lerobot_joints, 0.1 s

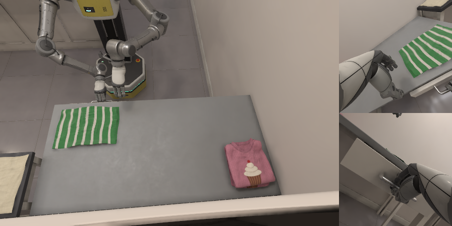R joints 68 23 -110 86 -10 -80 128, 704 18 710, 60 0 -80, 80 0 60, 0, tips 19 48 129, 27 58 133, 6 55 133, -11 58 132. L joints 75 49 -51 73 -117 76 -141, 771 179 961, -6 -5 -100, -100 -1 6, 71, tips 12 -7 134, 25 -94 135, 6 -94 136, -12 -95 131. Torso joints 624. Base. Camera 1378 395 1844, -44 6 -89, 7 100 3
{"right_j1.pos": 67.9, "right_j2.pos": 22.6, "right_j3.pos": -110.0, "right_j4.pos": 86.3, "right_j5.pos": -10.2, "right_j6.pos": -79.6, "right_j7.pos": 128.1, "right_grip.pos": 0, "right_thumb_x.pos": 18.6, "right_thumb_y.pos": 48.1, "right_thumb_z.pos": 129.2, "right_index_x.pos": 26.5, "right_index_y.pos": 57.6, "right_index_z.pos": 133.1, "right_middle_x.pos": 5.6, "right_middle_y.pos": 54.8, "right_middle_z.pos": 132.6, "right_ring_x.pos": -11.2, "right_ring_y.pos": 57.8, "right_ring_z.pos": 132.5, "left_j1.pos": 75.3, "left_j2.pos": 48.6, "left_j3.pos": -51.5, "left_j4.pos": 72.9, "left_j5.pos": -116.7, "left_j6.pos": 75.7, "left_j7.pos": -141.2, "left_grip.pos": 68, "left_thumb_x.pos": 11.5, "left_thumb_y.pos": -7.4, "left_thumb_z.pos": 133.8, "left_index_x.pos": 25.1, "left_index_y.pos": -94.2, "left_index_z.pos": 135.1, "left_middle_x.pos": 6.2, "left_middle_y.pos": -94.4, "left_middle_z.pos": 135.6, "left_ring_x.pos": -11.6, "left_ring_y.pos": -94.8, "left_ring_z.pos": 131.3, "t1.pos": 624.4, "forward.pos": 0.0, "left.pos": 0.0, "turn_left.pos": 0.0}

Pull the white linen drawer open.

{"right_j1.pos": 67.5, "right_j2.pos": 23.1, "right_j3.pos": -110.2, "right_j4.pos": 90.1, "right_j5.pos": -10.7, "right_j6.pos": -82.9, "right_j7.pos": 127.6, "right_grip.pos": 0, "right_thumb_x.pos": 22.6, "right_thumb_y.pos": 67.3, "right_thumb_z.pos": 120.3, "right_index_x.pos": 22.2, "right_index_y.pos": 42.4, "right_index_z.pos": 126.6, "right_middle_x.pos": 5.4, "right_middle_y.pos": 50.0, "right_middle_z.pos": 129.8, "right_ring_x.pos": -11.0, "right_ring_y.pos": 51.6, "right_ring_z.pos": 129.8, "left_j1.pos": 75.3, "left_j2.pos": 48.7, "left_j3.pos": -51.4, "left_j4.pos": 73.2, "left_j5.pos": -116.7, "left_j6.pos": 75.8, "left_j7.pos": -141.0, "left_grip.pos": 69, "left_thumb_x.pos": 11.7, "left_thumb_y.pos": -7.4, "left_thumb_z.pos": 133.8, "left_index_x.pos": 25.0, "left_index_y.pos": -94.4, "left_index_z.pos": 135.1, "left_middle_x.pos": 6.2, "left_middle_y.pos": -94.3, "left_middle_z.pos": 135.6, "left_ring_x.pos": -11.5, "left_ring_y.pos": -94.1, "left_ring_z.pos": 131.7, "t1.pos": 624.9, "forward.pos": 0.0, "left.pos": 0.0, "turn_left.pos": 0.0}
